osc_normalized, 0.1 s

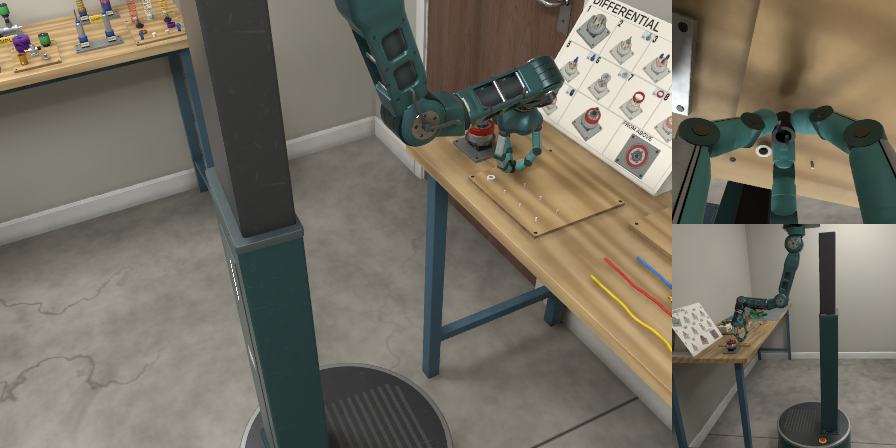R 452 92 32, 0 0 -100, -14 -99 0, 13, tips 0 -15 152, 13 7 152, -13 7 152. Base. Camera -255 -895 830, 23 75 -63, 94 -35 -6

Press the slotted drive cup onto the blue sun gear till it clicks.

[0.001, 0.039, 0.067, 0.000, 0.000, 0.000, 1.00, 0.000, 0.000, 0.000, 0.000, 0.000, 0.000, 0.000, 0.000, 0.000, 0.000, 0.000, 0.000]
